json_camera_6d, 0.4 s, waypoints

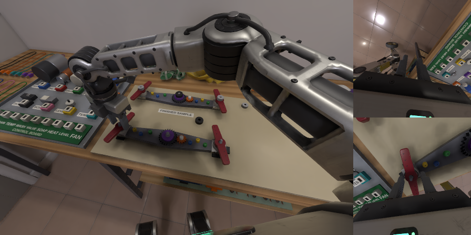R -193 19 457, -1 65 76, 89 35 -29, 44. L -467 84 262, 0 65 76, -7 -76 65, 24. Base. Head -10 49. Camera 1268, 0 -65 -76
{"right": {"position": [-0.193, 0.019, 0.457], "rotation": [0.451, -0.676, 0.583, 0.893, 0.346, -0.290], "gripper": 0.044}, "left": {"position": [-0.467, 0.084, 0.262], "rotation": [-0.998, 0.053, -0.046, -0.070, -0.757, 0.650], "gripper": 0.024}, "base": [0.000, 0.000, 0.000], "head": [-0.170, 0.862]}

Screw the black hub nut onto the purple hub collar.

{"right": {"position": [-0.113, -0.008, 0.440], "rotation": [0.229, -0.741, 0.632, 0.974, 0.172, -0.150], "gripper": 0.048}, "left": {"position": [-0.468, 0.085, 0.262], "rotation": [-0.997, 0.053, -0.048, -0.071, -0.760, 0.647], "gripper": 0.024}, "base": [0.000, 0.000, 0.000], "head": [-0.168, 0.862]}
